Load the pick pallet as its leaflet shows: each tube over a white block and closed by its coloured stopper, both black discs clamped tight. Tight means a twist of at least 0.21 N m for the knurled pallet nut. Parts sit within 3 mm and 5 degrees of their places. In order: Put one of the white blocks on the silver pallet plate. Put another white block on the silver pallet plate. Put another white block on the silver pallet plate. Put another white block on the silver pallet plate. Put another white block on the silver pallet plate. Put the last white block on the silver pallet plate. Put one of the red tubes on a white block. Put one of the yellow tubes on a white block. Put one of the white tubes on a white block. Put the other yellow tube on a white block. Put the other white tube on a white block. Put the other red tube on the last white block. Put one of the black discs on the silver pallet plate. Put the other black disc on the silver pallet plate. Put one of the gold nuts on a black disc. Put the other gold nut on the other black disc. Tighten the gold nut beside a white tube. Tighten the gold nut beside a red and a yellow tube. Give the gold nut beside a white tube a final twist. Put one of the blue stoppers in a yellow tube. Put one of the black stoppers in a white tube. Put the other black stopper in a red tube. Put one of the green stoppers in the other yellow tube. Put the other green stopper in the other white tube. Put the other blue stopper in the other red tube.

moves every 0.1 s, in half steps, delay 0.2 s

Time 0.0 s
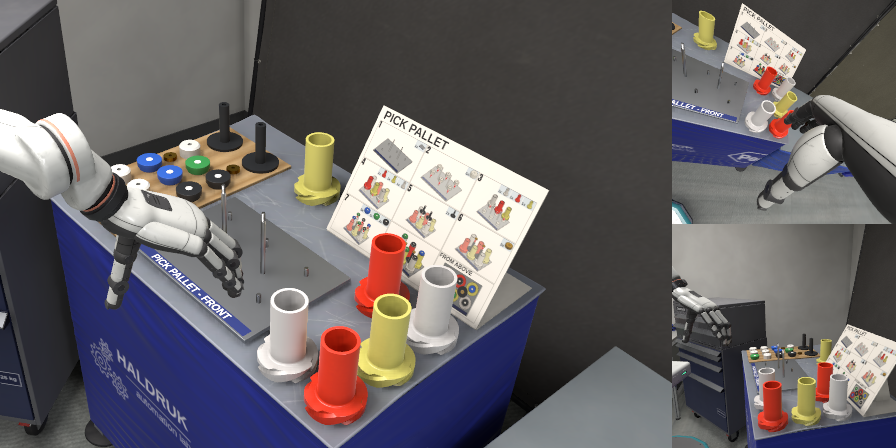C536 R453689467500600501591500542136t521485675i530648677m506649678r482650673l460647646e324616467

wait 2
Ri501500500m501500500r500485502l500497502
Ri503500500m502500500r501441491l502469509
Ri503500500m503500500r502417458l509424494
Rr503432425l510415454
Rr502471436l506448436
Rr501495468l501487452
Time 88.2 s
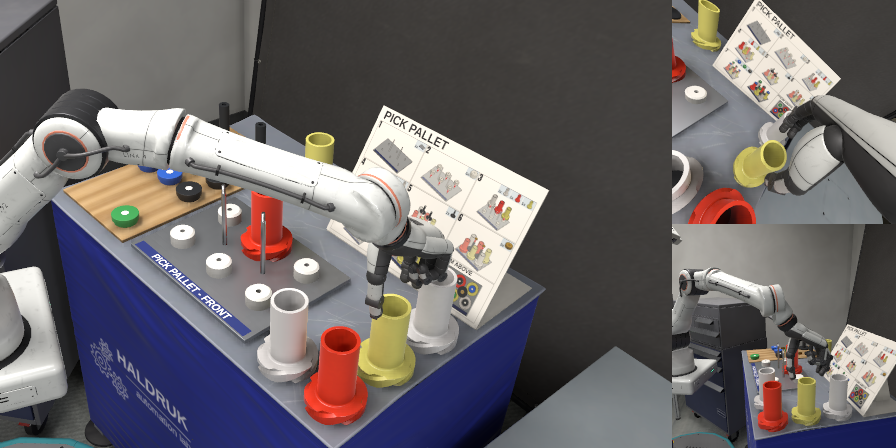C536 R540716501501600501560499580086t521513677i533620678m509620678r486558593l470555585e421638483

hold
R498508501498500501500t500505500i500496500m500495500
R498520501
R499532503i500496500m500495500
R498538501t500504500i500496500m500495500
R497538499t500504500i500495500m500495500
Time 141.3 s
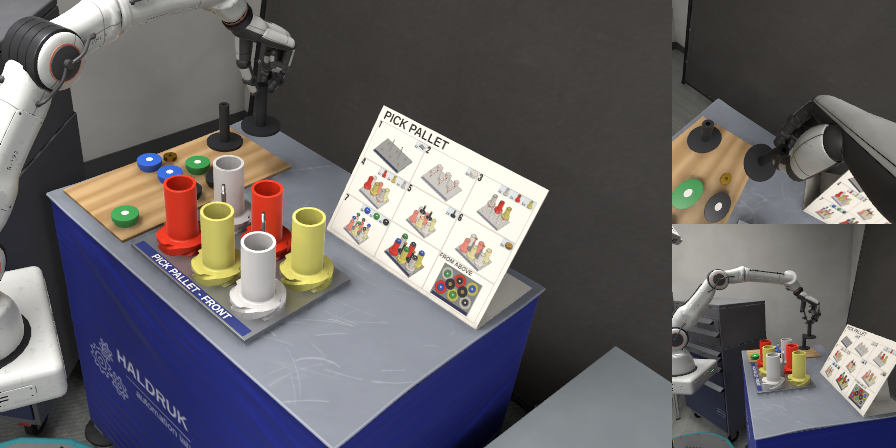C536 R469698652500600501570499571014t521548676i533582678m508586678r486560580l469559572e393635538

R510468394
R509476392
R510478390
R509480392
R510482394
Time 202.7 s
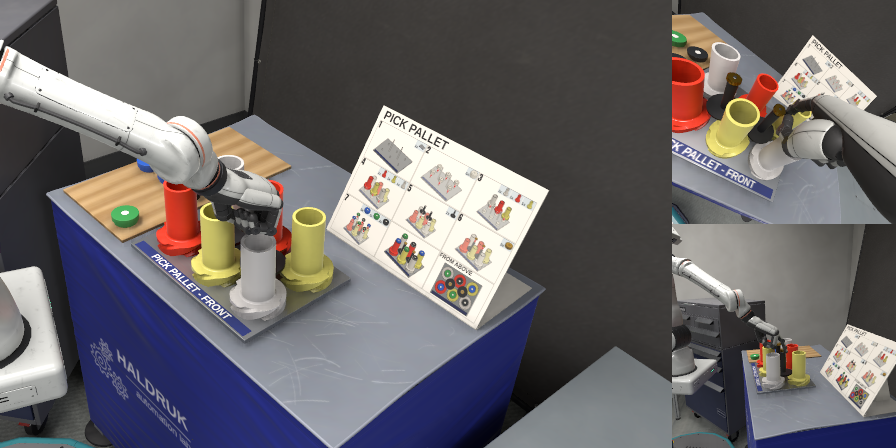C536 R470721535500600501572499570000t546610634i539662669m507557591r486553583l469553577e356616490

R476502550i508496502
R505502554i505501499
R534500539i504503499
R547500517i502504499
R549498488i501505498
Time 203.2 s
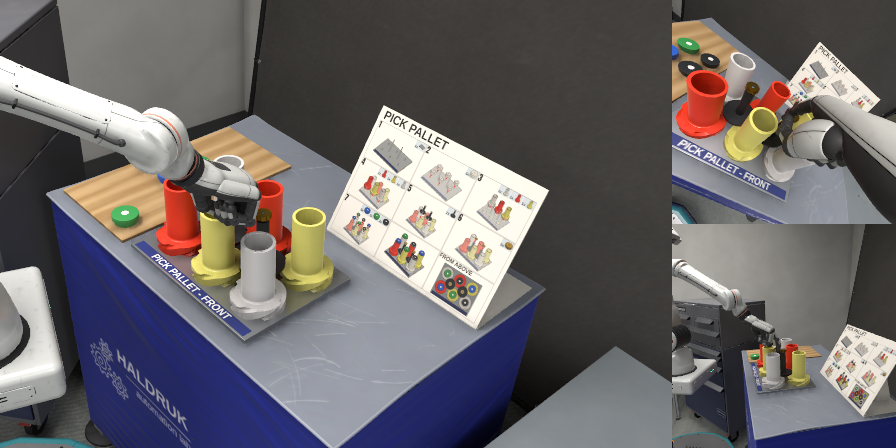C536 R463721544500600500572500570000t546610634i541651674m507557591r486553583l469553577e354616488

R543498465i499505498
R520498450
R497500446i496497501
R489500464i496495502
R492500484i498494503
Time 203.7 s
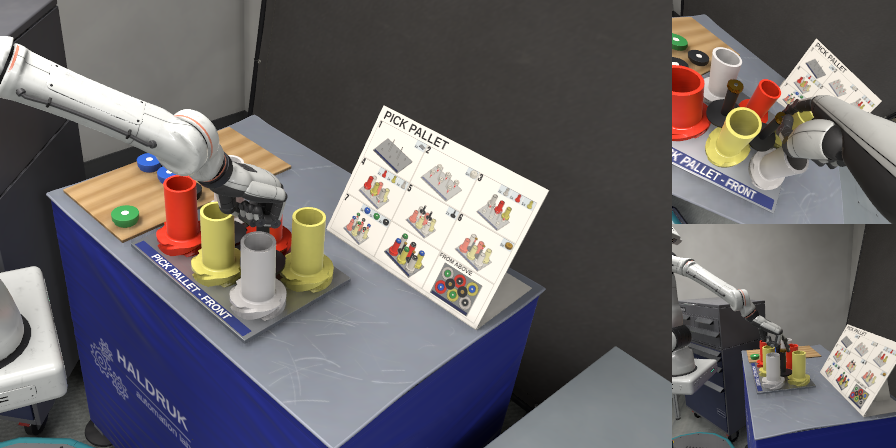C536 R472721540500600501571500571000t546610634i545663669m507557591r486553583l469553577e360615491

R496500495i499494502
Ri500494502
Ri500495502
hold
R488498496i501499501
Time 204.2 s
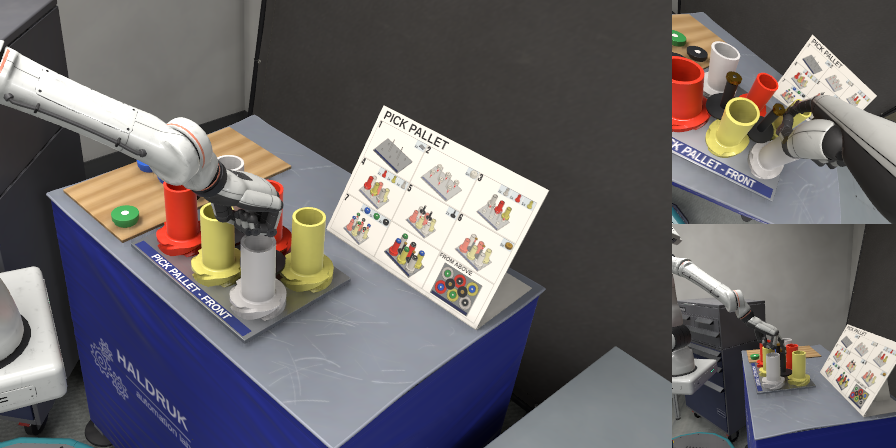C536 R471721535500600501572499570000t546610634i540655672m507557591r486553583l469553577e358615490

R465500487500498500500i501501500
R451500495i502502499
R452498520
R470498541i502502499
R495500549
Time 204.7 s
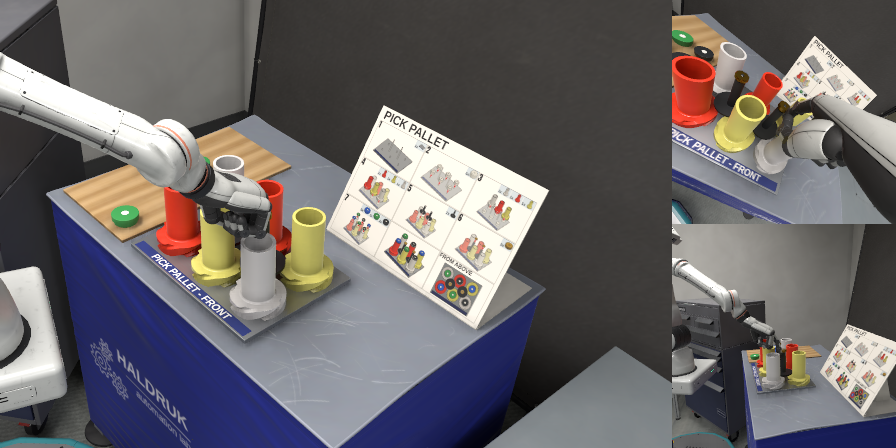C536 R465721534501600501571499570000t546610634i540654673m507557591r486553583l469553577e351616489

R521500546i500504499
R542500527i499503499
R548500504
R547500476
R531498457i497499500
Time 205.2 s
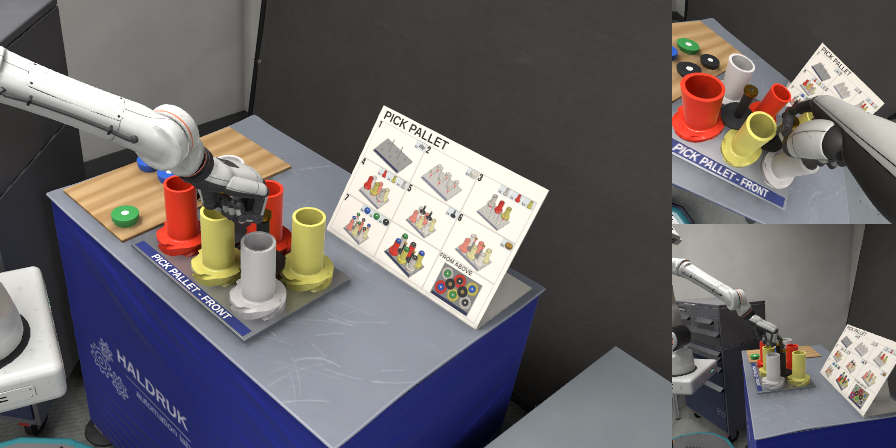C536 R465721545500600500571500571000t546610634i543656673m507557591r486553583l469553577e356616489

R507500444502502499500i496496501
R491500452
R491500476
Ri500495502
Ri501496502
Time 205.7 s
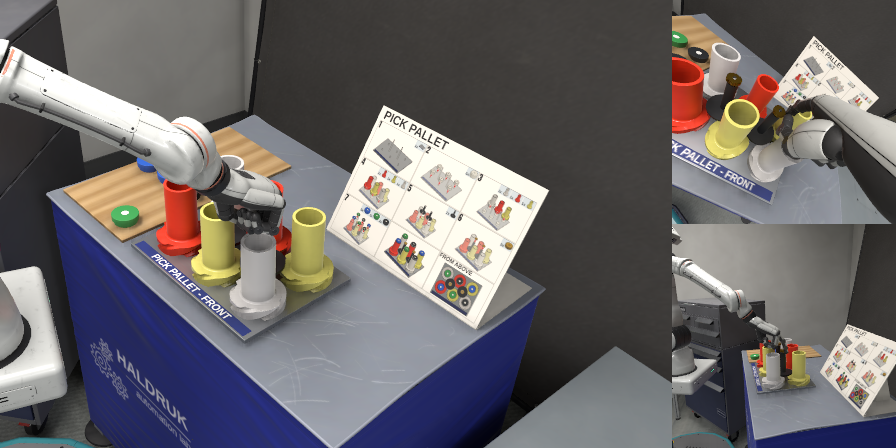C536 R471721536500600502571499571000t546610634i539658671m507557591r486553583l469553577e359615490

Ri501496502
R485498495i501500500
R464498490i501502500
R452498498i502503499
R452500520i504502499
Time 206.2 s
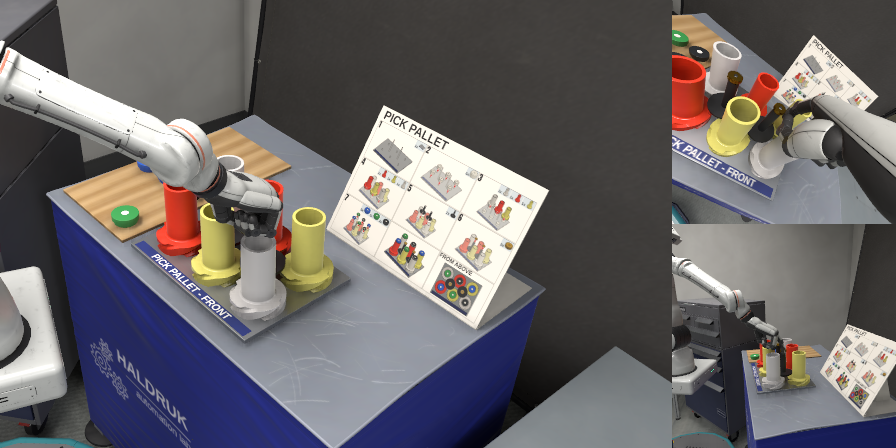C536 R469721535500600501571499570000t546610634i539653673m507557591r486553583l469553577e354616490

R468500542i504502499
R495500551i502503499
R521500546
R542500527
R548498504i499500500
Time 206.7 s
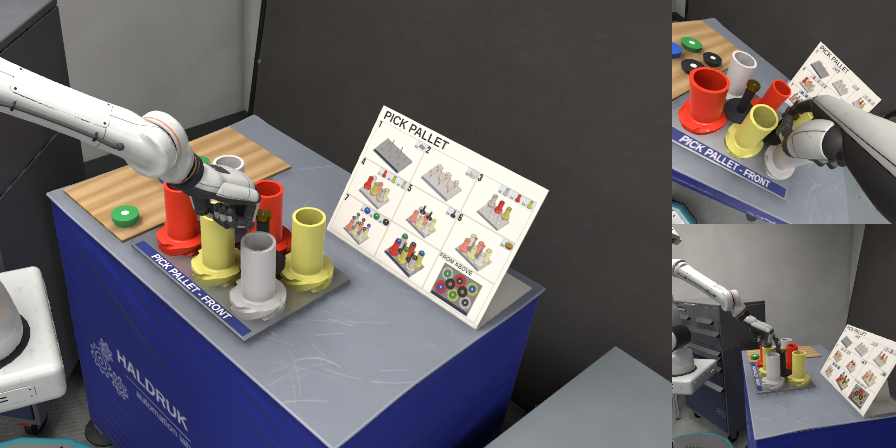C536 R461722541500600501571499570000t546610634i542655673m507557591r486553583l469553577e350616488

R547498476i498500500
R531498457i497499500
R507498444i495496501
R491498452i496493503
R491500476i499494503
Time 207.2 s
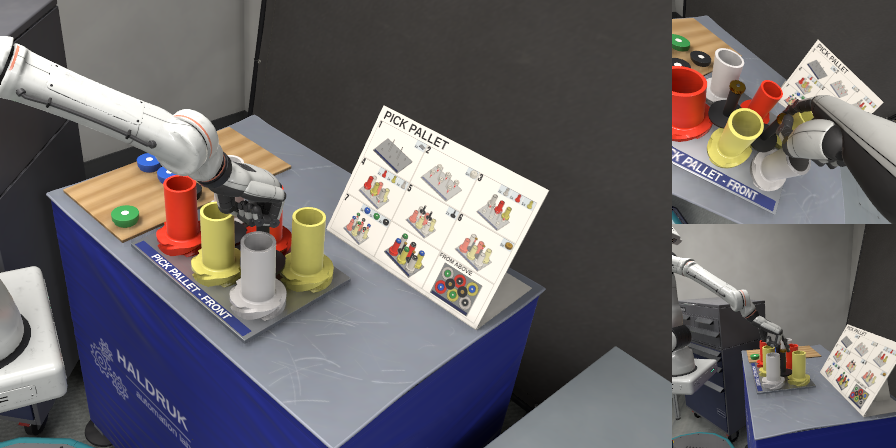C536 R472722540500600501570500571000t546610634i542662670m507557591r486553583l469553577e360615491

Ri500495502
Ri501497501
Ri501500500
R485500495i502502499
R464500490498502501500
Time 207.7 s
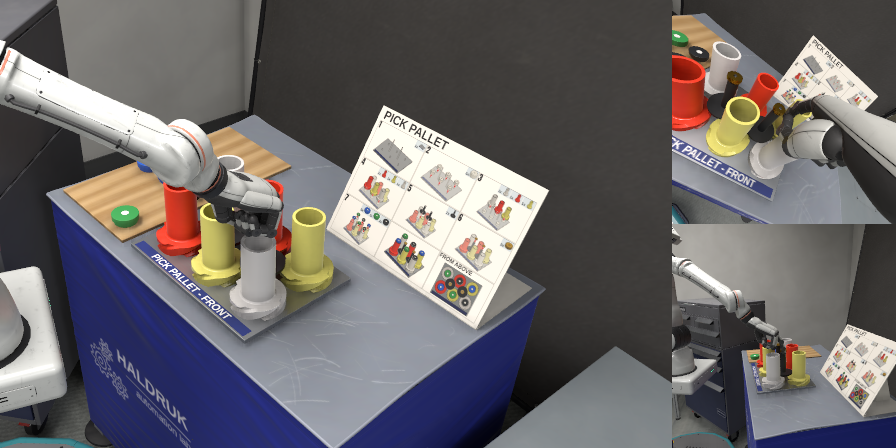C536 R471722535500600501571499571000t546610634i539654673m507557591r486553583l469553577e358615490

R451500499
R450498521i503500500
R468500542
R495500551i503502500
R521500546
